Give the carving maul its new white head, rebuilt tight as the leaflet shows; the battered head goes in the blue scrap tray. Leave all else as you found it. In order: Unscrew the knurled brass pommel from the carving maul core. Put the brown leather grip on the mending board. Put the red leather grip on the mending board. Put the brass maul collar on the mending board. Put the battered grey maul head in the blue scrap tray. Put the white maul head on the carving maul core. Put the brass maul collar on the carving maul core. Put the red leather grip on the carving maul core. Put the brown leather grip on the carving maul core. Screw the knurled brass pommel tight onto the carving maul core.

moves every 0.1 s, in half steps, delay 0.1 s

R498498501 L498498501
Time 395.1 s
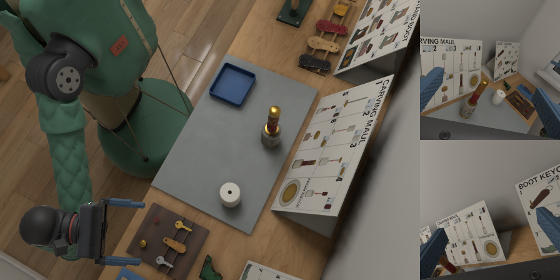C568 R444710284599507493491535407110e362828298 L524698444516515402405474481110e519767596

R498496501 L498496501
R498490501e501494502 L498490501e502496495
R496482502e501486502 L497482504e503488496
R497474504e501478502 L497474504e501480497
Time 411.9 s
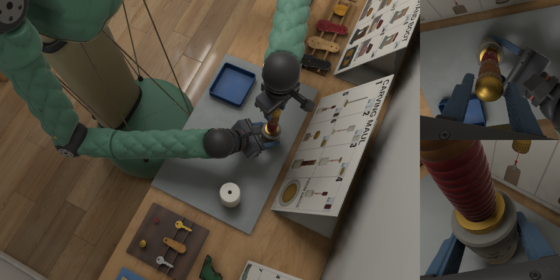C568 R523790372575557534541500409059e361788371 L521749371501600500416501445040e537717493

L499498503501612502500
L498496501500610500500
L498496501498612501500
L498496501500612500500
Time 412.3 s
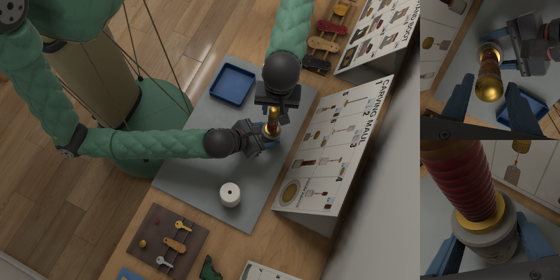C568 R523790372575557534541500409059e361788371 L521749371501600500403501524040e542708494

L499496503500612500500
L498498501500610500500e509472496
L499496503501612502500
L496498502501612502500
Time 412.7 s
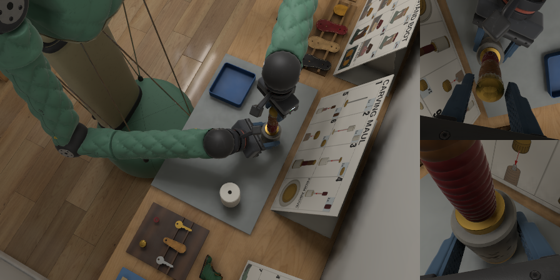C568 R523790372575557534541500409059e361788371 L521749371500600500452500588040e545700494

L499496503500614500500
L499498503500614500500
L499496503500610500500
L498496501500612500500
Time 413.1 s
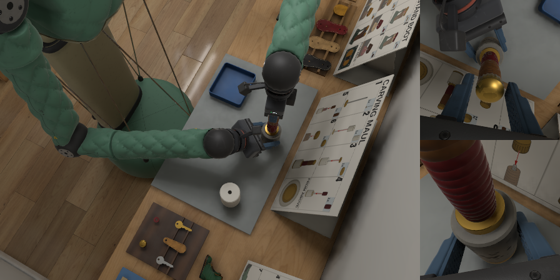C568 R523790372575557534541500409059e361788371 L521749371500600500532500595040e547692494

L498496501500614500500
L498496501500612500500
L498496501500606500500
L499498503500568500500
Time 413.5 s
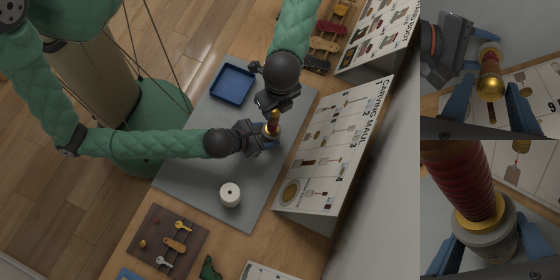C568 R523790372575557534541500409059e361788371 L521749371500600500591500542040e549686494

L499498503500526500500
hold
L498496501500500500460
hold
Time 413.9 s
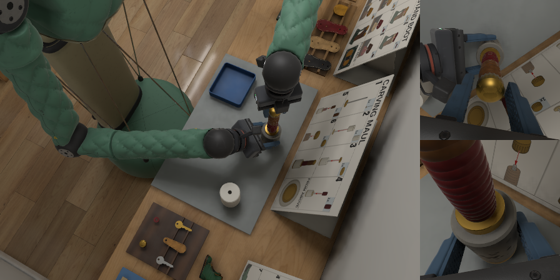C568 R523790372575557534541500409059e360788371 L521749371500600500598500522040e549684493

hold
hold
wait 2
L496498502500454500500e495522498
L496498502500408500500
